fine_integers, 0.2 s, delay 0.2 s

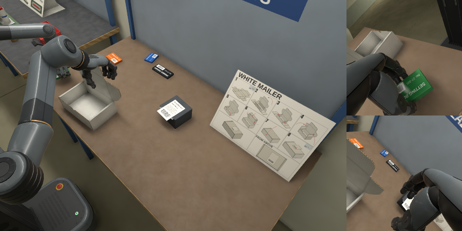R 527 -211 1211, 0 0 -100, 97 25 0, 52, tips 17 13 123, 27 81 125, 6 81 124, -16 81 121. L 518 310 914, 1 1 -100, 30 95 1, 46, tips 17 -15 124, 26 -77 125, 6 -77 125, -15 -76 121. Base. Camera 284 -877 1811, 42 46 -78, 74 -68 0
52745,-21098,121083,19208,24791,-17,5203,1715,1282,12347,2668,8138,12507,560,8132,12446,-1564,8109,12117,51766,31029,91434,4740,31011,185,4591,1686,-1450,12364,2628,-7709,12497,560,-7672,12488,-1521,-7626,12071,0,0,0

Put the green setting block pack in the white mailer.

52669,-21129,121104,19206,24789,-7,5158,1721,1272,12345,2678,8106,12462,560,8109,12496,-1560,8167,12111,50472,28677,95798,2732,31289,129,3090,1754,-2323,12293,2638,-7309,12474,560,-7392,12459,-1527,-7495,12127,3,0,-4
